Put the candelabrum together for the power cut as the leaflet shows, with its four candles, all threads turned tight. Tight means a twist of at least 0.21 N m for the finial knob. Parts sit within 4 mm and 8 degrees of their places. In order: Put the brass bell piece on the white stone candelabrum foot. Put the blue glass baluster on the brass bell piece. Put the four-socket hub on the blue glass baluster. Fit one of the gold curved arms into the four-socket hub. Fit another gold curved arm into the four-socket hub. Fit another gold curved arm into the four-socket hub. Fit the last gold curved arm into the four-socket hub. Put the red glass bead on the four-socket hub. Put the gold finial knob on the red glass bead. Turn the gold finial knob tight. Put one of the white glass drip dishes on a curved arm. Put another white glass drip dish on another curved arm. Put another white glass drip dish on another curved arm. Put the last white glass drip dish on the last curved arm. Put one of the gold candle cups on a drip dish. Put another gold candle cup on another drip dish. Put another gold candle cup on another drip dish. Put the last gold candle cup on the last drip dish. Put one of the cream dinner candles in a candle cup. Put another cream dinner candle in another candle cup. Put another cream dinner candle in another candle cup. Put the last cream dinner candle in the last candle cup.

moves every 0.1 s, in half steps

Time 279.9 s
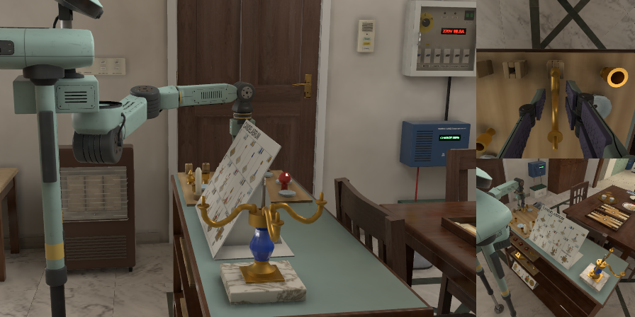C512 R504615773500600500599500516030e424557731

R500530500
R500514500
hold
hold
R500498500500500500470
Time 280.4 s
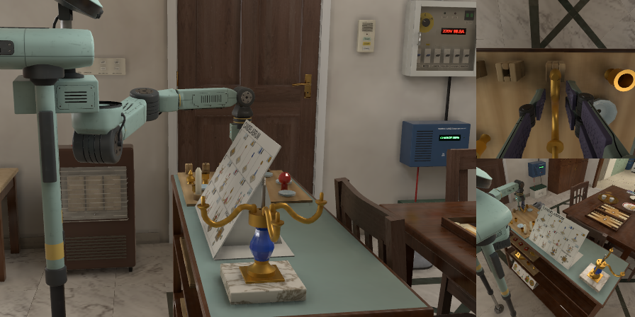C512 R504617773500600500599500516030e424559731

hold
R500500500
hold
hold
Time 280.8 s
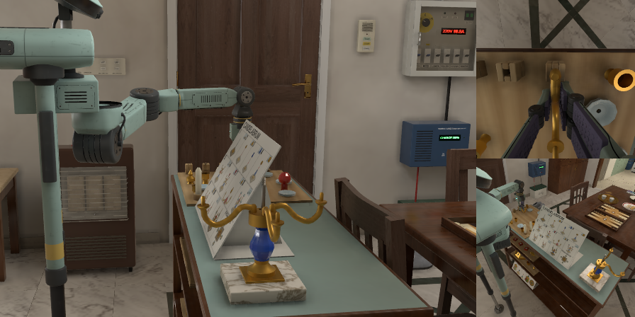C512 R504617773500600500599500516012e424559731

hold
hold
hold
R500496500
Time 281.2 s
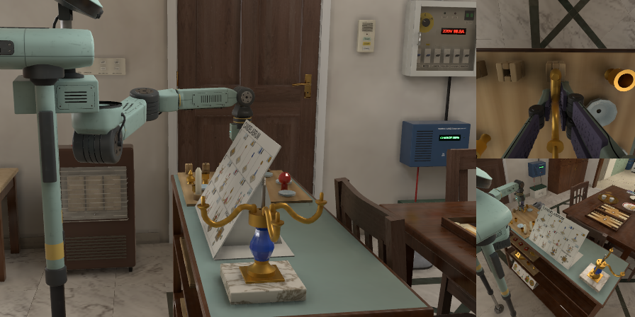C512 R504617773500600500599500516011e424559731

R500476500
R501454497
R496446487
R492450470500502500500
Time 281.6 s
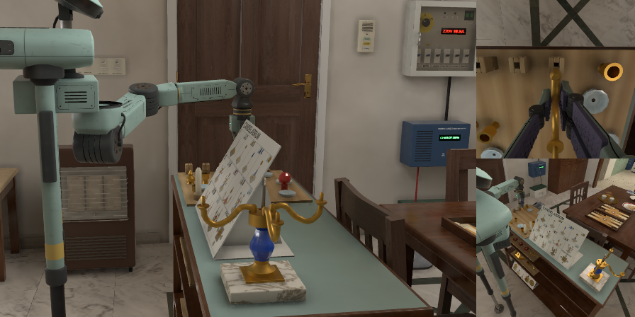C512 R504608771500600500599500516011e423555731

R484446443500510500500e462458496
R476442418498520501500
R472442405498526501500
R472444400498530501500
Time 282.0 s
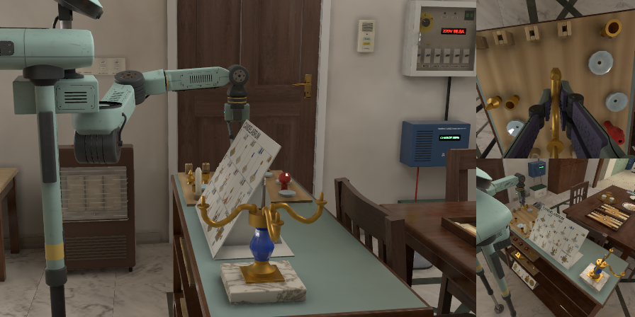C512 R498596753500600501600500500011e413546729

R470446397496536502500
R470448397496538502500
R471450394496542502500
R470450392498546501500
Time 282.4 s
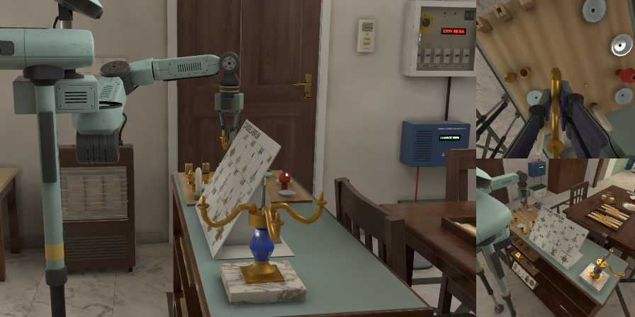C512 R492585730500600501596500471011e403539727

R468452393498550501500e479494497
R467454391496552502500e489504501
R473460393496552502500
R473460391496556502500
